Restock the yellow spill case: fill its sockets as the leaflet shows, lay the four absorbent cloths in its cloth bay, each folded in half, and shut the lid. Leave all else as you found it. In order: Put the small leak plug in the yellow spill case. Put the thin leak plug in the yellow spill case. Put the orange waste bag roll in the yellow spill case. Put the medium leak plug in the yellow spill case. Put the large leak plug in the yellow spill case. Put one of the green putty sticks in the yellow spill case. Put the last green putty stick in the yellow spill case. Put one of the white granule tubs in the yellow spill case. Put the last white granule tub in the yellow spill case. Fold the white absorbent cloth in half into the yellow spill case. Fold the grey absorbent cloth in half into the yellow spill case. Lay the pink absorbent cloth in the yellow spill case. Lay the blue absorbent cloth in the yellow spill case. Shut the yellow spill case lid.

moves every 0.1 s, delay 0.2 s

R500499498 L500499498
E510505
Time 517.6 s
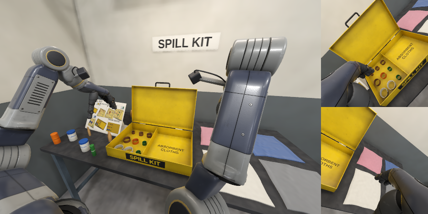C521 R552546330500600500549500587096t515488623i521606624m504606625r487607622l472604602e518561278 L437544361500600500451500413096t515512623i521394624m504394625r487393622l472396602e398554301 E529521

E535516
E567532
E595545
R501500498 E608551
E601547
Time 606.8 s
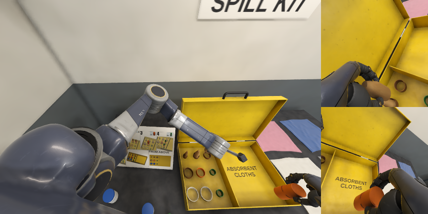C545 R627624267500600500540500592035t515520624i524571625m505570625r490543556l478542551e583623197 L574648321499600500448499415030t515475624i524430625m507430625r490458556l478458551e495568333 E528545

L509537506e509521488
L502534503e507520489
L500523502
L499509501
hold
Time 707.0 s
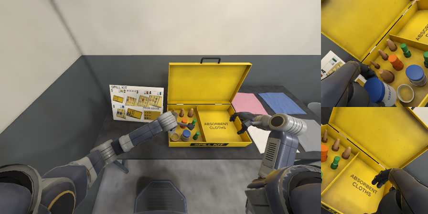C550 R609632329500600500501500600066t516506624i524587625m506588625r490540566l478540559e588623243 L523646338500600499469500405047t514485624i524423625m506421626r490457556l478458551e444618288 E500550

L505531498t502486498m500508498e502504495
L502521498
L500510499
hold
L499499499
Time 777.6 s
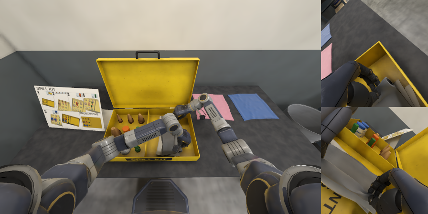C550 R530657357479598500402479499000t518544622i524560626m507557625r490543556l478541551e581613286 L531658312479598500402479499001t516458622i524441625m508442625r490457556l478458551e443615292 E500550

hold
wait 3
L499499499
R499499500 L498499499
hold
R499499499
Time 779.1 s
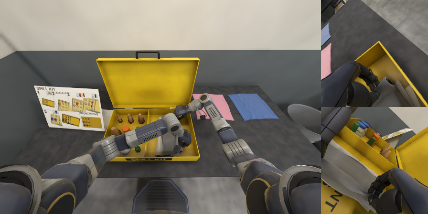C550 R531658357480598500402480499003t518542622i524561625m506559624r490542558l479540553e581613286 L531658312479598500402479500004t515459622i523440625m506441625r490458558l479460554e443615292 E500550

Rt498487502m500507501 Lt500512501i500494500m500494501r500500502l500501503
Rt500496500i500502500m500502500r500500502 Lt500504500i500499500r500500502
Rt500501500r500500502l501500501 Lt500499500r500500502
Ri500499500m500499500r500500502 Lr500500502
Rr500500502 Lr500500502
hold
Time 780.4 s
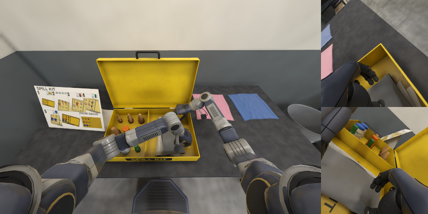C550 R531654357480598500402480499044t515518625i524576625m506577625r490540566l479539559e582612287 L531654313479598500402479499044t515483624i523423625m506423625r490460566l479461559e444614293 E500550

R488469499500500494500 L488468499500500495500
R483470498500500493500 L484469499500500493500
R482469499500500493500 L482471499500500493500
R482470499500500493500 L482471499500500493500
R482470499500500493500 L482470499500500493500
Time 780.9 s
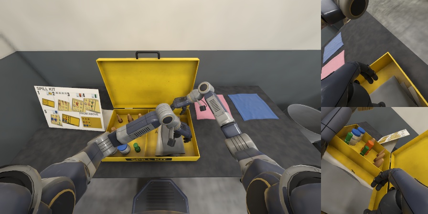C550 R526637357488599500401488499050t515514625i524579625m506579625r490540566l479539559e584608290 L526637312489599500401489499049t515485624i523421625m506421625r490460566l479461559e439612295 E500550

R485474499500500494500 L485474499500500494500
R489481499500500495500 L489482499500500496500
R494489498 L494490498
L498496499500500499500
R500499499 L500499499
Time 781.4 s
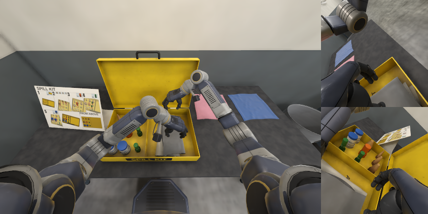C550 R519624357500600500400500499050t515514625i524579625m506579625r490540566l479539559e581600299 L519624312500600501400500499049t515486624i523421625m506421625r490460566l479461559e432613292 E500550

hold
hold
B500498500
B501491500
B501481500
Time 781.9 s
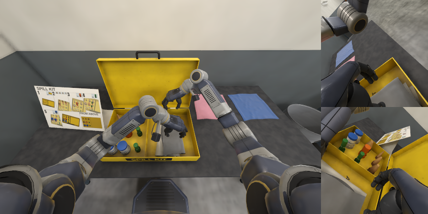C550 R519624357500600500400500499050t515514625i524579625m506579625r490540566l479539559e582600299 L519624312500600501400500499049t515486624i523421625m506421625r490460566l479461559e432613291 E500550

R503500499500500500500 B501471501
B502463501
B503455500
B503449500
B503444501
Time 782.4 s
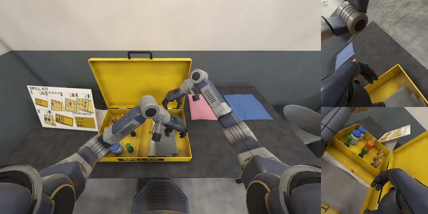C550 R519624357500600500400500500050t515514625i524579625m506579625r490540566l479539559e582600300 L520624312500600501400501499049t515486624i523421625m506421625r490460566l479461559e433613292 E500550

B503440501
B503438501
B503437501
B503438501
R500499499 B503441501
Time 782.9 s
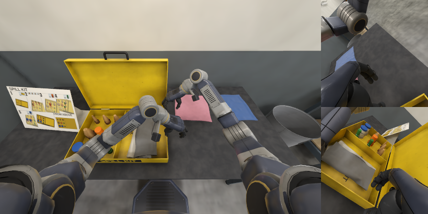C550 R519624357500600500400500499050t515514625i524579625m506579625r490540566l479539559e581600300 L519624312500600501400500499049t515486624i523421625m506421625r490460566l479461559e432613291 E500550

B503445501
B503450500
B502456500
B502464501
B501473501
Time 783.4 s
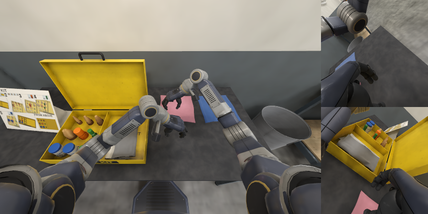C550 R519624357500600500400500500050t515514625i524579625m506579625r490540566l479539559e580600299 L519624312500600501400500499049t515486624i523421625m506421625r490460566l479461559e431613291 E500550

B501483500
B501492500
B505495500
B514491500
B525483500
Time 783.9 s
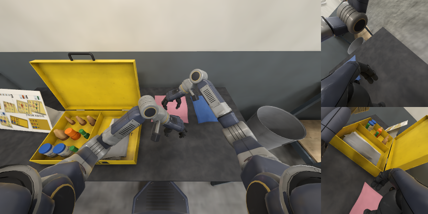C550 R518624357500600500400500499050t515514625i524579625m506579625r490540566l479539559e581600300 L519624313500600501400500499049t515486624i523421625m506421625r490460566l479461559e432614292 E500550

L504501503499500501500 B534476500
B542470500
B547467500
B548466500
B546468500
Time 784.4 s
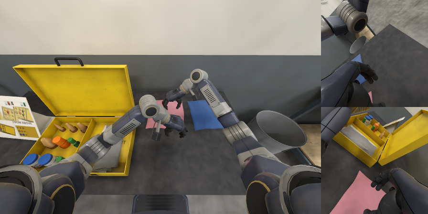C550 R519624358500600500400500500050t515514625i524579625m506579625r490540566l479539559e581600300 L519624313500600500400500499049t515486624i523421625m506421625r490460566l479461559e432613292 E500550

B541472500
B534477500
L498499497 B524482500
B513490500
hold
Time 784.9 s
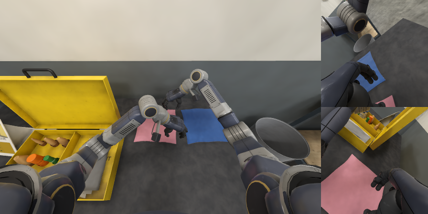C550 R519624357500600500400500500050t515514625i524579625m506579625r490540566l479539559e579600297 L519624312500600500400500499049t515486624i523421625m506421625r490460566l479461559e430613289 E500550

hold
hold
hold
hold
hold
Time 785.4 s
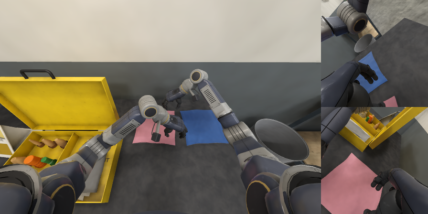C550 R519624357500600500400500499050t515514625i524579625m506579625r490540566l479539559e582600300 L519624313500600500400500499049t515486624i523421625m506421625r490460566l479461559e433613292 E500550

hold
hold
hold
hold
R493507504 L493507504
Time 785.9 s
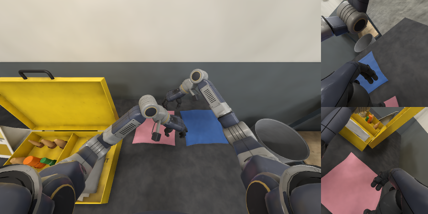C550 R519624357500600500400500499050t515514625i524579625m506579625r490540566l479539559e581600300 L519624312500600500400500499049t515486624i523421625m506421625r490460566l479461559e432613292 E500550

R486514509500501500500 L486514509500501500500
R480521513 L480520513
R476525516501502500500 L475525516500502500500
R474526517 L473527517500502500500
R474526517500502500500 L474526517500502500500
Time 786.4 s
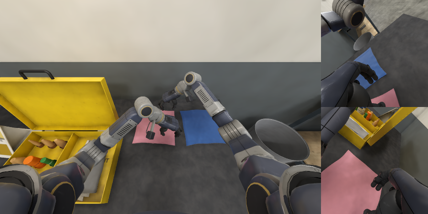C550 R511633363500600500400500501050t515514625i524579625m506579625r490540566l479539559e575600302 L511633318500600500400500501049t515486624i523421625m506421625r490460566l479461559e428617285 E500550

R475526517500502500500 L475526517500502500500
R476526517501502500500 L476527517
R477527515 L477528515500501500500
R480529513501501500500 L480529512500502500500
R487532509 L487532508
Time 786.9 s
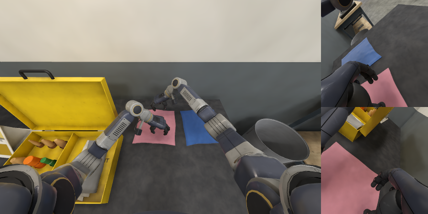C550 R497648373501600499400501504050t515514625i524579625m506579625r490540566l479539559e560596308 L497648328500600499400500504049t515486624i523421625m506421625r490460566l479461559e424620277 E500550

R493534504501501501500 L493534505e500503494
R498527501 L498528501
R500518499 L500518499
R500508498501500500500 L500509499
hold
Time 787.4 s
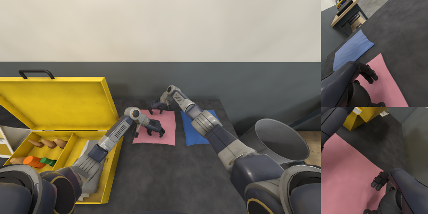C550 R493664376500600499400500505050t515514625i524579625m506579625r490540566l479539559e548594309 L493664331500600499400500506049t515486624i523421625m506421625r490460566l479461559e425622273 E500550

R501499498
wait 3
L501499499
R502498497 L502499499
hold
R501499498
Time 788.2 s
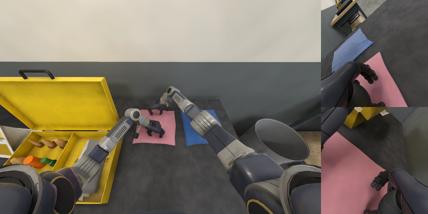C550 R494664376500600500400500505050t515514625i524579625m506579625r490540566l479539559e548595309 L494664331500600500400500505049t515486624i523421625m506421625r490460566l479461559e425622273 E500550

hold
hold
R500501498 L499502499
R501505499500500501500 L499508499500500499500
R501505499500500502500 L499510499
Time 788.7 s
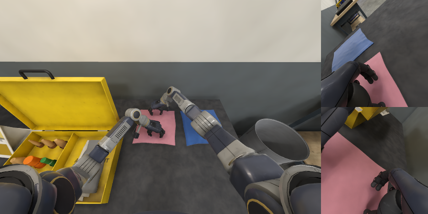C550 R494665376500600500400500505050t515514625i524579625m506579625r490540566l479539559e548595309 L494665331500600500400500505049t515486624i523421625m506421625r490460566l479461559e425622273 E500550

R500501498 L500506499501500499500
L500503499
R501500498 L500503499
R501501498 L501504499
R500501498 L501504499
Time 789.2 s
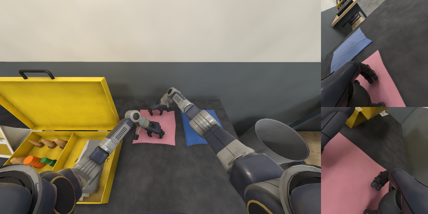C550 R494667376498600500400498505050t515514625i524579625m506579625r490540566l479539559e546594310 L493668331502600500400502505050t515486624i523421625m506421625r490460566l479461559e425623271 E500550

hold
R501501499 L500503499m500499500
R501501499t500505500i500499500m500499500 Lt500496500i500501500m500501500
Rt500509499i500497500m500497500r500500499l500501499 Lt500491500i500503500m500504500r500500499l500500499
R500500498t501513498i500495500m500495499r500500497l500500497 Lt501486499i500506500m500506499r500500497l501500497
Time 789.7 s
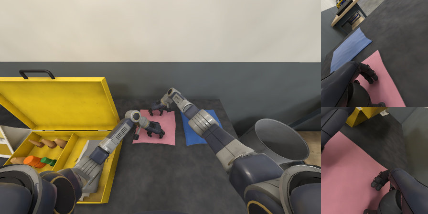C550 R494668376498600500400498505050t515515625i524579625m506579625r490540566l479539559e546593310 L493668331502600500400502505050t515486624i523421625m506421625r490460566l479461559e425623272 E500550

R500501498m500495499l501500497 Lt501483498i500507499m500507498
Rt500506499r500500497l501500497 Lt501485498r500500497
R501501499t500502500i500498500m500498500r500500497l501501498 L502502498t500488499i500503500m500503500r500500497l501499498
Rt500500501l500501498 Lt500492499l501499498
R502501498t499499501r500501498 Lt500496500r500500497l500500498
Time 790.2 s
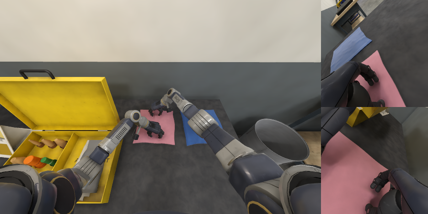C550 R493668376498600500400498505035t516525623i524575625m506574624r490540562l479539556e545593310 L493668331501600500400501505036t515479624i524427624m506428624r490460562l479461556e426623272 E500550

Rr500501500l499500500 Lr500499498l500499498
Ri500499500r500501501l500500501 L502503498t500498500l499499499
R502502498r500500502 Lr500499500l500499501
Rt499497500m500500501l500500502 Lt500499500i500499500m500499501r500500502l500500503
Rt499501500r500499505l500499504 Lt500497500i500500501r500501506l500502506
Rt500505499i500497500m500498500r500500502l500499502 Lt500493499i500502500m500502500r500500504l500501503
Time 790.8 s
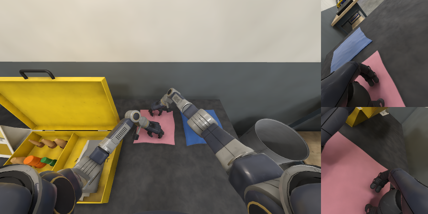C550 R493668376498600500400498505035t516524624i524574625m506574625r490541562l479540555e544593310 L493668331502600501400502505035t515479624i523428625m506429624r490459559l479459554e426623272 E500550

Rt500512498i499494499m500495499r499500499l501500499 L501502499t501487497i500505499m500504499r500499500l500500499
R503503498t501519495i499490498m500491497 Lt501479495i499509498m500508498r500500497l501499497
Rt502528491i498486497m499487496r500500497l501501497 Lt502471491i499513497m499512496r500500497
R501502498t502526490i499487497m499488496r500500497 L501502498t503476492i499513497m499511496r499500497l501499498
Rt501514495i499490498m499492498l500500498 L500502498t502487496m500508498l500500498
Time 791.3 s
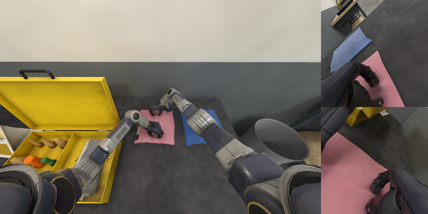C550 R493668376498600500400498505020t516533622i523569624m506568624r490541562l479540556e544592310 L493668331502600500400502505018t515466622i523433624m506434623r490459562l479460556e425623272 E500550

Rt500503500i500493499m500497500r500500497l500500498 Lt501497500i500506499m500504500r500500497l500500498
Rt499499502i500496500m500499501l500500498 L500502498t500501502i500504500m500502501r500499497l500500498
R502502498t499497502i500497500m500500501r500501497l500501498 L500503498t500504502i500503500m500501501l500499498
Rt499495503l500501498 Lt500505503i500502500r500499498l500499498
Rt498494503i500498500m500501501 Lt500506502i500501500m500500501r500499499
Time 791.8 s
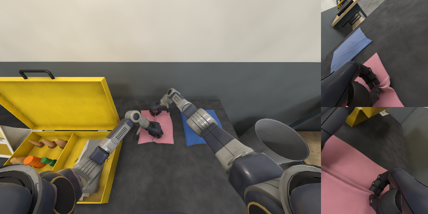C550 R493668376498600500400498505003t517545619i523564624m506562623r490540559l479540553e544592310 L493668331502600501400502505003t516457620i523438624m506439623r490459558l479460553e426623271 E500550

Rt499495502r500501500l500501500 Lt500505502r500499500l500500501
Rt499493502i500500501r500499502l500500502 Lt500506502i500499501m500498501r500501502
Ri500502501m501503502r500499509l501498508 Li500498501r500502509l501502508
Rt499499501i500499500m500501501r500499507l501498507 Lt500500501i500499500m500500501r500502507l501502506
Rt500504499i500498499m500499500r500501502l501499502 Lt500496499i500502500m500502500r500500502l501501502
Rr500500497l500500497 Lr500500497l501500498
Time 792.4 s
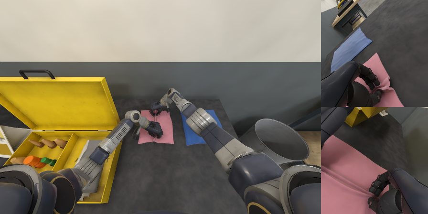C550 R493668377498600500400498505010t516538623i523563625m506563624r490540560l478540554e543592311 L493668331503600501400503505009t516463623i523438625m506439624r490459559l478459554e426623272 E500550

Rt500509497i499495499m500496499r500500497l501500497 Lt501491497i500505499m500505498
R503502497t501515494i499492498m500493497r500500497l500500498 L500502499t501487495i500507497m500507497r500500497l500500498
Rt502522490i498488496m500489495r500500497l501501498 Lt502480491i499511496m500511495r500500497l500500498
Rt503521489i498487495m500489495 L499503498t503478490i498512496m499512495l500500498
Rt503521490r500501497l500501498 Lr500499498l500499498
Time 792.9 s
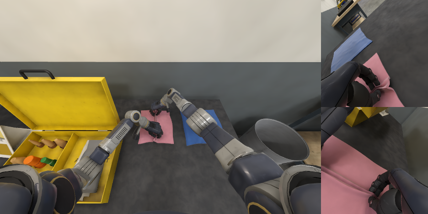C550 R493668376498600500400498505005t516542622i523563625m506561624r490540561l479539555e543592310 L494668331502600500400502505004t516459622i523439624m506440624r490460561l479461555e426623272 E500550

R502502498l500501498 Lt503479490l500499498
R502503498i499487496 Lt503478490i499513496m500512495r499499498
Rm499489496r499501499l500501499 L499503499r499499498l500499499
Rr499501499 Lt503478489l500499499
Rt502521489l500501499 Lt503477489i498514495m499513494r500498499
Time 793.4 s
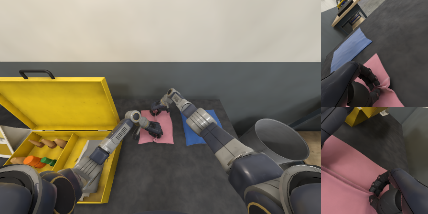C550 R493668377498600500400498505002t516544621i523562624m507561623r490541557l479541552e543591311 L494668331503600501400503505002t515458622i523440625m506442624r490459557l479460552e426623272 E500550

Ri498487495m498488495r500501499 L499504498
Rt502522489
hold
Rm500489495
R503499497 L498500498499500501500t503476488
R503492497500499498500 L498493498499499502500
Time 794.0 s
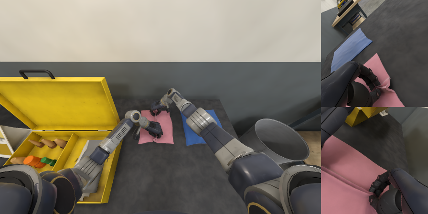C550 R493668377498600500400498505001t516544622i523561624m505560624r490543556l478542551e543591311 L494668331503600501400503505001t516458622i523441625m506442624r490457556l478459551e426623272 E500550

R503483497500498498500i498486495 L498484499500498502500m499513494
R502474498501497499500 L498476499500498502500
R503472497 L498472498500498502500m499513494
R502471497500498499500 L499471498i498514495
R502472498 L500472499499499501500
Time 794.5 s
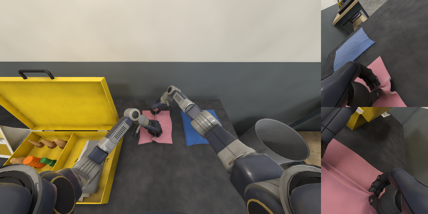C550 R494660376500600501400500502001t516544622i523561624m506560624r490543556l478542551e551595309 L492660331500600500400500502001t516458622i523441625m507442624r490457556l478459551e424622273 E500550

R501472499 L500473500m499513494
R500472499 L500473499500500500500t503475488
R500471498 L501472499
R501472496 L501472497m498513494e494490514
R501473495 L501473495i497514494
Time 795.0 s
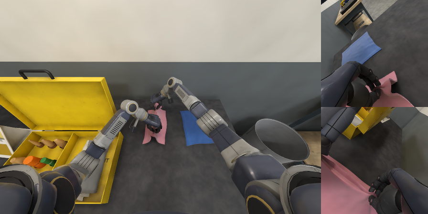C550 R494646376501600500400501501001t517544622i523561625m506560624r490543556l478542551e554593310 L492647331499600499400499501001t516458622i524442625m507443624r490457556l478459551e423619277 E500550

R501474491e510494503 L501475492
R501475488e511497501 L502476488
R502477485e510500499 L503476485
R502477483 L503477484
R502477483 L502478484
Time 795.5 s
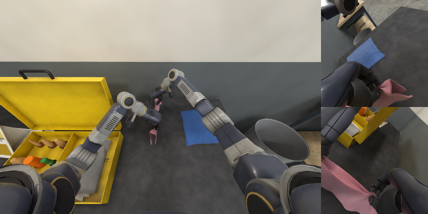C550 R495631372501600501400501501001t517544622i523561625m506560624r490543556l478542551e561592310 L493631327499600500400499501001t516458623i523441625m505444624r490457556l478459551e420615282 E500550

R502478483 L502478483
R502478483 L502477483
R502477483 L502477484
R502477483 L503477483
R502477483 L503478483
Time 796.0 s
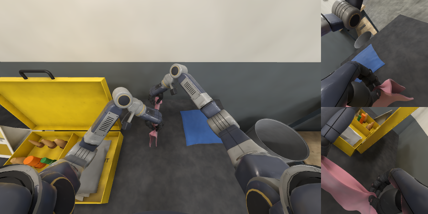C550 R496618363501600501400501501001t517544622i523561624m506560624r490543556l478542551e566593309 L494618318499600500400499501001t516458623i523441625m505444624r490457556l478459551e420613286 E500550

R502480485 L502481485
R502486489 L502486490
R501492494 L501492494
L500497497
hold
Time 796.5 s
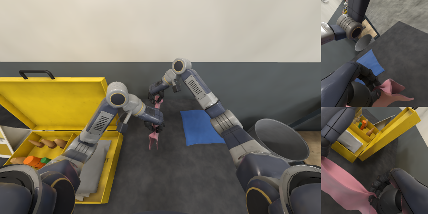C550 R497608356501600501400501501001t517544622i523561625m506560624r490543556l478542551e568593309 L495608312499600500400499501001t516458623i523441625m505444624r490457556l478459551e420610290 E500550

hold
R500499498
hold
hold
hold
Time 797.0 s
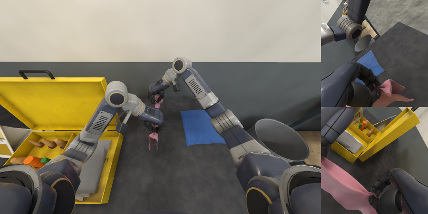C550 R497608355501600500400501501001t517544622i523561625m506560624r490543556l478542551e568592309 L495608311499600499400499501001t516458623i523441625m505444624r490457556l478459551e420610290 E500550

hold
hold
hold
hold
B494503500
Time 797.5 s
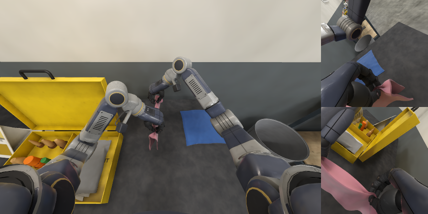C550 R497608355501600500400501501001t517544622i523561624m506560624r490543556l478542551e568592309 L495608311499600499400499501001t516458623i523441625m505444624r490457556l478459551e420610290 E500550

B482509500
B470515500
B459520500
B452523501
B449525501
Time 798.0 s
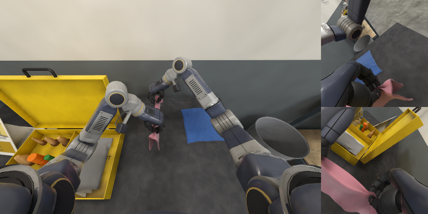C550 R496608354500600500400500501001t517544622i523561625m506560624r490543556l478542551e566592304 L494608310499600499400499501001t516458623i523441625m505444624r490457556l478459551e418610285 E500550

B450525500
B454523500
B462518500
B472513500
B485507500
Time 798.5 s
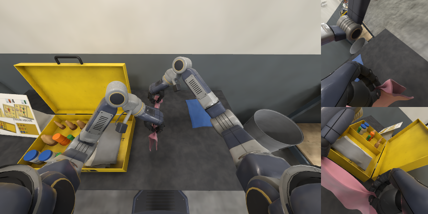C550 R497608356501600500400501501001t517544622i523561625m506560624r490543556l478542551e568592308 L495608312499600500400499501001t516458623i523441625m505444624r490457556l478459551e420610289 E500550

B496505500
B500510500
L501500502 B500522500
B499533500
B498543500
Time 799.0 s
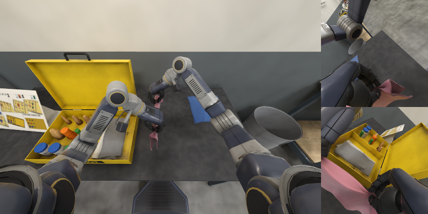C550 R496608356500600500400500501001t517544622i523561625m506560624r490543556l478542551e564592309 L494608312499600499400499501001t516458623i523441625m505444624r490457556l478459551e417609290 E500550

B497551501
B496557501
B496559500
B497559499
B498558500
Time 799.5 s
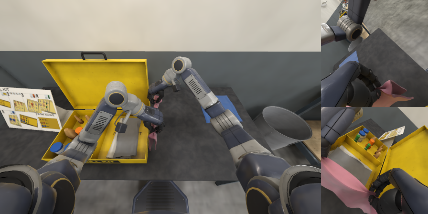C550 R496608355501600500400501501001t517544622i523561625m506560624r490543556l478542551e565592309 L495608311499600499400499501001t516458623i523441625m505444624r490457556l478459551e417609290 E500550

B498554501
B497548500
B497540500
B498531500
B499520500
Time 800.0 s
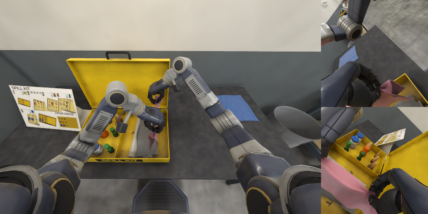C550 R497608355501600500400501501001t517544622i523561625m506560624r490543556l478542551e568592309 L495608311500600499400500501001t516458623i523441625m505444624r490457556l478459551e420609290 E500550

B500509500
hold
hold
hold
hold
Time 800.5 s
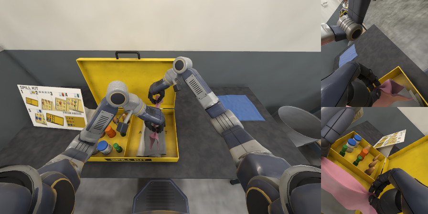C550 R497608356501600500400501501001t517544622i523561625m506560624r490543556l478542551e569592309 L495608311499600499400499501001t516458623i523441625m505444624r490457556l478459551e421609290 E500550

hold
hold
hold
hold
hold
